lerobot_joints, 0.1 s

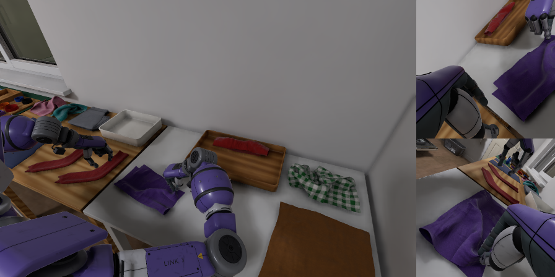R joints 82 42 -51 92 97 -73 -57, 506 -109 809, 0 11 -99, -2 99 11, 0, tips 10 39 124, 18 47 124, 7 45 63, -10 43 55. L joints 105 70 -76 133 60 -64 43, 458 174 892, 0 0 -100, -91 43 0, 22, tips 15 -21 124, 15 -73 125, 6 -43 74, -10 -40 66. Torso joints 343. Base. Camera 71 -467 1468, 72 34 -61, 41 -91 -3
{"right_j1.pos": 81.6, "right_j2.pos": 42.4, "right_j3.pos": -50.8, "right_j4.pos": 92.0, "right_j5.pos": 96.8, "right_j6.pos": -73.4, "right_j7.pos": -56.9, "right_grip.pos": 0, "right_thumb_x.pos": 10.5, "right_thumb_y.pos": 39.0, "right_thumb_z.pos": 124.1, "right_index_x.pos": 17.7, "right_index_y.pos": 46.8, "right_index_z.pos": 124.2, "right_middle_x.pos": 6.6, "right_middle_y.pos": 44.6, "right_middle_z.pos": 62.9, "right_ring_x.pos": -9.9, "right_ring_y.pos": 42.8, "right_ring_z.pos": 55.3, "left_j1.pos": 105.5, "left_j2.pos": 69.7, "left_j3.pos": -75.7, "left_j4.pos": 133.4, "left_j5.pos": 60.4, "left_j6.pos": -64.0, "left_j7.pos": 42.8, "left_grip.pos": 23, "left_thumb_x.pos": 15.5, "left_thumb_y.pos": -21.4, "left_thumb_z.pos": 124.0, "left_index_x.pos": 15.5, "left_index_y.pos": -73.0, "left_index_z.pos": 125.1, "left_middle_x.pos": 5.9, "left_middle_y.pos": -43.2, "left_middle_z.pos": 74.5, "left_ring_x.pos": -9.8, "left_ring_y.pos": -40.1, "left_ring_z.pos": 65.8, "t1.pos": 343.0, "forward.pos": 0.0, "left.pos": 0.0, "turn_left.pos": 0.0}

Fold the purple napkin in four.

{"right_j1.pos": 81.8, "right_j2.pos": 41.8, "right_j3.pos": -51.0, "right_j4.pos": 90.6, "right_j5.pos": 96.6, "right_j6.pos": -73.6, "right_j7.pos": -57.8, "right_grip.pos": 0, "right_thumb_x.pos": 17.6, "right_thumb_y.pos": 66.0, "right_thumb_z.pos": 112.5, "right_index_x.pos": 22.2, "right_index_y.pos": 22.7, "right_index_z.pos": 110.5, "right_middle_x.pos": 6.6, "right_middle_y.pos": 44.4, "right_middle_z.pos": 63.0, "right_ring_x.pos": -9.9, "right_ring_y.pos": 42.0, "right_ring_z.pos": 55.9, "left_j1.pos": 105.5, "left_j2.pos": 69.6, "left_j3.pos": -75.7, "left_j4.pos": 133.4, "left_j5.pos": 60.4, "left_j6.pos": -64.0, "left_j7.pos": 42.8, "left_grip.pos": 23, "left_thumb_x.pos": 15.4, "left_thumb_y.pos": -21.1, "left_thumb_z.pos": 124.2, "left_index_x.pos": 15.4, "left_index_y.pos": -72.6, "left_index_z.pos": 125.1, "left_middle_x.pos": 5.8, "left_middle_y.pos": -43.4, "left_middle_z.pos": 74.8, "left_ring_x.pos": -9.8, "left_ring_y.pos": -40.3, "left_ring_z.pos": 65.6, "t1.pos": 343.0, "forward.pos": 0.1, "left.pos": -0.1, "turn_left.pos": 0.0}
